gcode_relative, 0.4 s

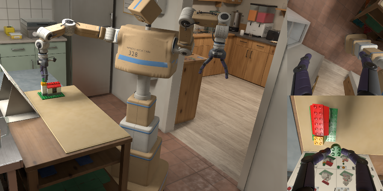R 384 -585 164, 0 1 -100, 56 83 1, 24, tips 0 -19 145, 0 22 146. L 297 498 385, 0 0 -100, 0 -100 0, 126, tips 0 75 146, 0 -74 147. Base. Camera 1826 583 831, -88 -28 -38, -34 94 9

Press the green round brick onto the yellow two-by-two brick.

T1 G91 G1 X1.2 Y0.7 Z-0.1 A0.0 B0.0 C0.0 S9.9
T2 G91 G1 X1.2 Y0.6 Z-1.1
M100 (base) -26.2 -33.5 -1.8
